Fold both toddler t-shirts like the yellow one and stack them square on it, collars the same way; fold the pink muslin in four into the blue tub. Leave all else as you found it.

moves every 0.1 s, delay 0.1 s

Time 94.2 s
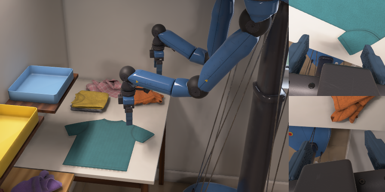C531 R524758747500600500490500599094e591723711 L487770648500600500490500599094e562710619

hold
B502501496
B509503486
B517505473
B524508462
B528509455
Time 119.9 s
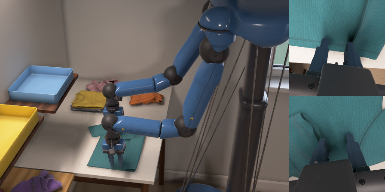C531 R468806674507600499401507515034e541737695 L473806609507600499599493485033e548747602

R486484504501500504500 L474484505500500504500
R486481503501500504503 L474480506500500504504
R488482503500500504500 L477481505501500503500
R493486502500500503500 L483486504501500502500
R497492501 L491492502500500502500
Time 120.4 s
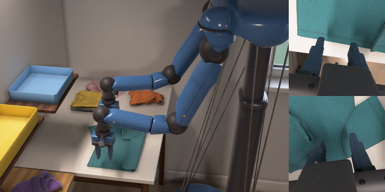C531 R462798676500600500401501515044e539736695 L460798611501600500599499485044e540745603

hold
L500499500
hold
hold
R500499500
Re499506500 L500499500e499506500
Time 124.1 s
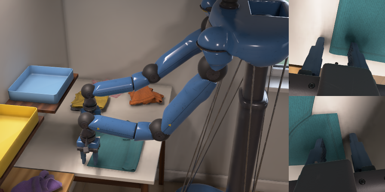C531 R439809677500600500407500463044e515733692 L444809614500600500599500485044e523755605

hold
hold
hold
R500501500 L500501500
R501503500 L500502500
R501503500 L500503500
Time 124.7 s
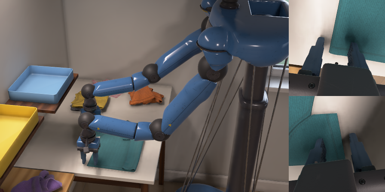C531 R438809677500600500407500464044e515733692 L444809614500600500599500485044e523755605

R500502500 L500503500
R499502500 L500503500
R500503500
L500503500
hold
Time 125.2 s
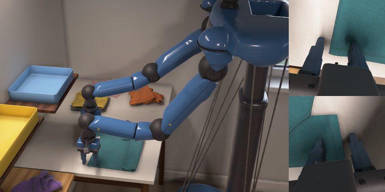C531 R439810677500600500407500464044e515732692 L444810614500600500599500485044e523755605

hold
R500503500500500500493 L500503500500500500493
hold
hold
L500503500
hold
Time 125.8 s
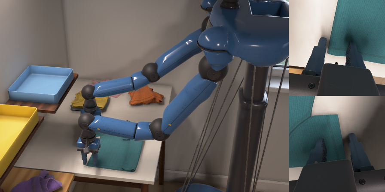C531 R439810677500600500407500464037e514732692 L444810614500600500599500485037e523755605

hold
R499503500500500500493 L500503500500499500493
hold
R500503500500500500490 L499503500501500500490
R500503500500500500490 L499503500501500500490
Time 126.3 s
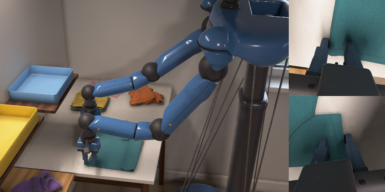C531 R439810677500600501407500464024e514731692 L444810614500600500599500486024e523755605

R500504500
hold
R500504500500500500491 L500503500500500500491
hold
L499504500500501500503
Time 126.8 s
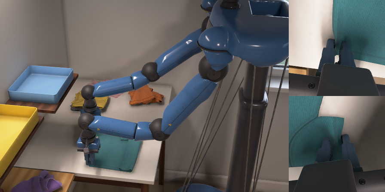C531 R439810677500600501407500464021e514731692 L444810614501600500599500486012e523755605

hold
R500504500499500500503 L500503500
hold
R500504500500500500496 L499504500500500500495
hold
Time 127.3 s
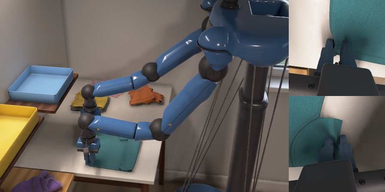C531 R438810677500600500407500464012e514731692 L444810614500600500599500485016e523755605

L500503500
hold
hold
hold
R501505500 L500504500
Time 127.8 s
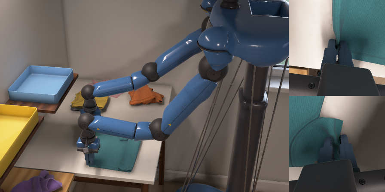C531 R438810677500600500407500464015e514731692 L444810614500600500599500485008e523755605

hold
hold
R501504500
hold
L500503500
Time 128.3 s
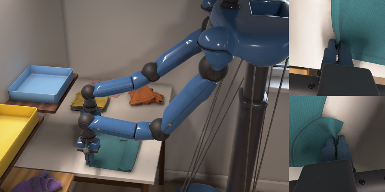C531 R438810677500600500407500464008e514731692 L444810614500600500599500485008e523755605

hold
hold
L500504500
hold
L500503500
hold
hold
L500504500
hold
hold
L500503500
hold
L500504500
hold
hold
L500503500
hold
hold
L500504500
hold
L500503500
hold
hold
hold
L500504500
hold
L500503500
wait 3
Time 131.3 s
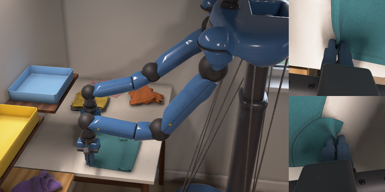C531 R438810677500600500407500464008e514731692 L444810614500600500599500485008e523755605

L500504500
hold
L500503500
hold
hold
hold
L500504500
hold
L500503500
hold
hold
hold
L500504500
hold
hold
L500503500
hold
hold
hold
L500504500
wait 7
R501497500500503501500 L500500500500500501500
R502490499500506503500 L501496500501500502500
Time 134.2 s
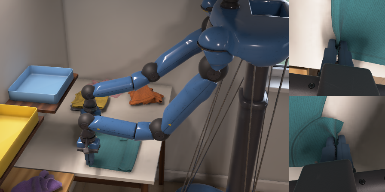C531 R438810677500600500407500464008e514731692 L444810614500600500599500485008e523755605

R505482499500509504495 L503493500501500503495
R510477499500511505500 L504490499500499504500
R514477498500511506500 L505490499500499504500
R517479497500512506500 L506491499501500504500
R521481497500512506500 L507493499501500504500
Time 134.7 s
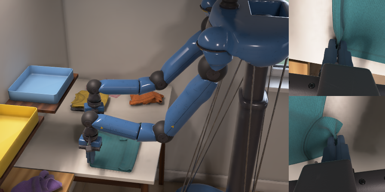C531 R442800676491600501402491480004e525744693 L445806614494600501599506486007e527758605

R524483496500512506500 L508493499501500504500
R527485495499512506500 L510493498501500505500
R529487495498512506500 L510494498501500505500
R531491495499512506500 L511495498500500505500
R532494495499511506500 L511497498500500505500
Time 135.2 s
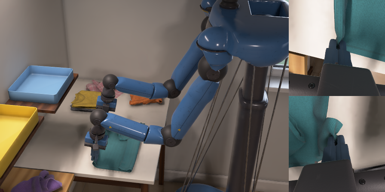C531 R456791673479598502402479503004e542756694 L450802613486599503598515486004e536762604

R532498494498511506500 L512499498501500505500
R531501494497512506500 L511500498501500505500
R531504494497511506500 L511501498501500505500
R529506495497511506500 L510501498501500506500
R527510495497511506500 L510502498501500506500
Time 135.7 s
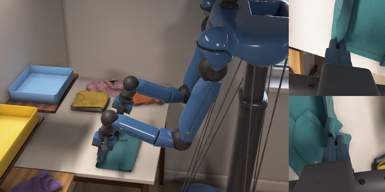C531 R475791670467594504409467527004e564766697 L457801612475597504596525486004e549766602

R525513495497511506500 L509504498501500506500
R522516496497511507500 L507506499501500506500
R517518497496510507500 L506507499501500506500
R513520498495510506500 L505508499501500506500
R510520498495510506500 L503507499501500506500
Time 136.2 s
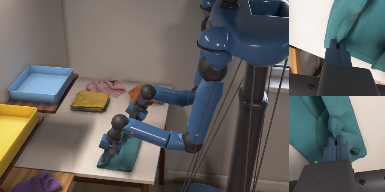C531 R486798668458590506420460545004e578769702 L461804611465594506593535487004e558768601

R507518499497508506500 L502506500500500505500
R503514500498506504500 L502506500500500503500
R501508500498504502500
L500501500500500501500
hold
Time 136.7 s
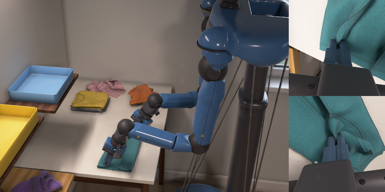C531 R489806668451587507431456558004e585769706 L462807611459591506590542487004e565769601

hold
hold
R495495501501497498500 L499498500500500498500
R489489502503493496500 L498497500500500497500
R484484503504491494500 L496496500500500496500
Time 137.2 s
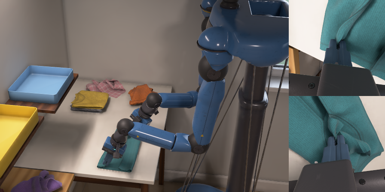C531 R487804668453588506427457554004e582769704 L462806611460592506591540487004e563769601

R480482504504489493500 L495496501499500495500
R478483504504488492500 L495496501499500494500
R478485504505488492500 L494496501499500494500
R478488504505487493500 L494496501499500494500
R478492504504487493500 L494498501499500494500
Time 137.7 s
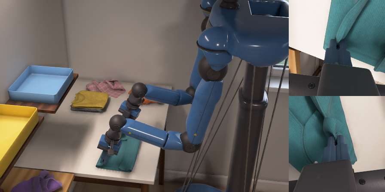C531 R476796670464593505413464534004e569767699 L459805611469595505594531486004e555768601

R477497504503488491500 L493499501499500493500
R475501505502488490500 L492500502499500492500
R472503505501488490500 L491500502499500491500
R470504505500488490500 L490500502498500491500
R471504505500489490500 L489500502498500492500
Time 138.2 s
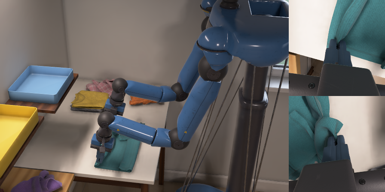C531 R462796672480598502403480510004e550760695 L454804612484599503598517486004e543765603

R474504505500489490500 L490500502499500492500
R481504504500488490500 L494500501499500491500
R489502502500490491500 L497500500499500492500
R500500500501498498500 L500499500500500498500
R510498498501507506500 L504498500501500505500
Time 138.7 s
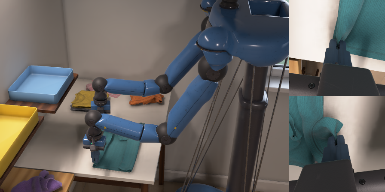C531 R451798675498600500400498491004e530748693 L450805613499600501599502485004e530759604

R521498496500511509500 L508498499501500508500
R527497495500512509500 L510498498501500508500
R528498495500512509500 L511499498501500508500
R527500495500512510500 L510500499501500508500
R525502495499513510500 L508501499501500507500
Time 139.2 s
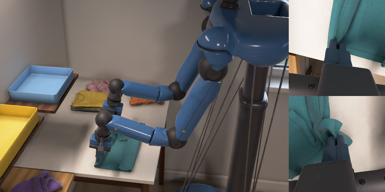C531 R464797672481598502403481512004e546759694 L455804612484599502598516486004e540764603

R523504495498513509500 L508501498501500507500
R523507496497513509500 L508502498501500508500
R523509496497513510500 L508503498501500508500
R521508496497513510500 L507503498501500508500
R519507497497511509500 L506502499501500507500
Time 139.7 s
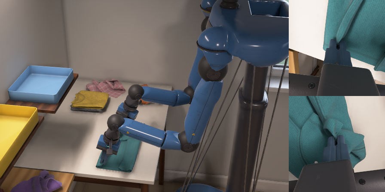C531 R478801670462592506416463539004e570767699 L460805611469595505594532486004e556768601

R518507497497509507500 L506502499501500506500
R517507497498507505500 L505502499501500505500
R516507498498505505500 L505502499501500504500
R514506498498505505500 L505502499501500503500
R511505498498504504500 L504502500500500503500
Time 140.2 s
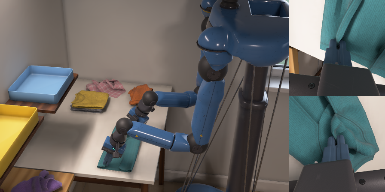C531 R486804668453588507426457551004e580769703 L462806611461592506591540487004e563769601

R507504499498503503500 L502501500500500503500
R503502499499502502500
R501500500
L500500500
hold
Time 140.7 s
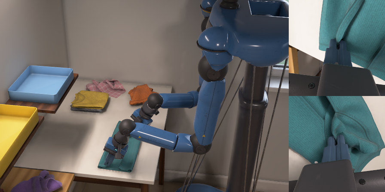C531 R489805668450586507430455555004e585769706 L463807611458591506590542487004e566769600

hold
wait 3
R500500500500500498510 L500499500500500499510
R501499501500499497517 L500499500500500498515
R502499502501499496500 L501499500500500498500
R503499502501498495517 L502499500499500497518
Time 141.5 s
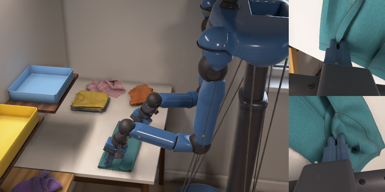C531 R489805668452588507428456554007e584769705 L463807611460591506590541487004e565769600

R505499502500496493500 L503499499499500495500
R508500502501494492500 L506499499499500494500
R513501503501493491500 L509499499499500493500
R518502504501492490500 L512500498499501493500
R521502505501492490500 L515500497499500493500
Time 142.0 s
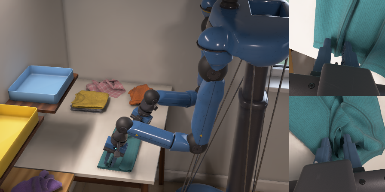C531 R493805669464593505418466547024e582769704 L466806610469595505594532486022e562769601

R522501504501492490500 L517500498499500492503
R518501503501492490500 L515499498499500492500
R513501502502491491506 L513498498499499494508
R508498500502490494500 L511496498500495497500
R504495499502489497511 L509494499502492499511
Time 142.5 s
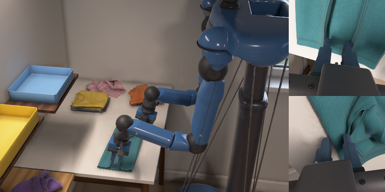C531 R503806671481598503407481531024e583769705 L474806609481598503597519486024e562769601

R502490499502488499500 L508489500502491500500
R502486499502488500510 L508485501502491501506
R501484499503488500500 L507483501502491501500
R500483498502489500503 L507482501502492501503
R500485498502490500500 L505483501501493501500
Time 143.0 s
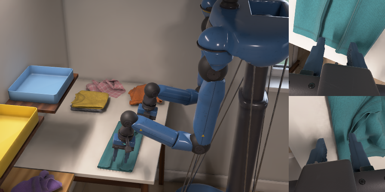C531 R505800671483598503402483509041e582769704 L479799609480598503598520503041e565769600

R501488499502493500500 L503487501501494500500
R500493499501496500500 L501493500
L501498500
hold
hold
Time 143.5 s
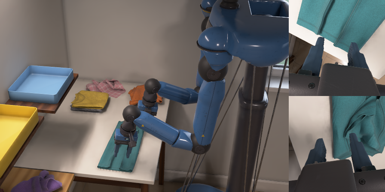C531 R505795670483598503402483497044e580769703 L481794609479598503597520511044e565769601

R492500505499503500496
R484500511499505500488
R477500515499506500500
R472501517498508500480
R472501516498509500500
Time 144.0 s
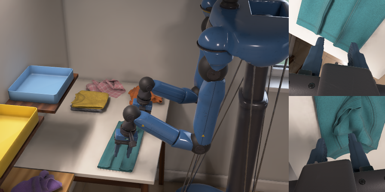C531 R497795675483598503402483505033e576768702 L481794609479598503597520511044e565769600

R474501514498509500490
R477501511499509501500
R479502508499509501500
R481506505498510500500
R483510502498511499497
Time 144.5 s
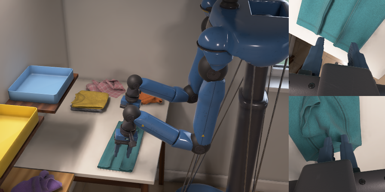C531 R483797681483599502404483523016e566767701 L481794609479598503597520511044e565769600

R485515500498511498500
R489518498498511498500
R496515495498508498500
R502510492499505499500
R507506488499504498500 L500499500
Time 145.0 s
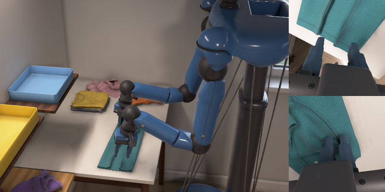C531 R477805680488599501410488541013e560765700 L480794609479598503597520511044e565769600

R509504485499504498500
R509502484
R510502484500502500500
R510501484500502500500
R510500482
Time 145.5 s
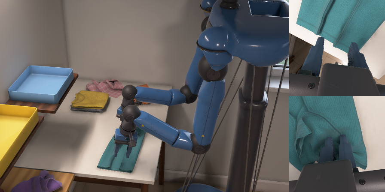C531 R482807672489599502412490546013e562765698 L480794609479598503597520511044e565769600

R510500481499501500500
R510501481
R511501480500499499500
R512500478500497499500
R512500478500496500500
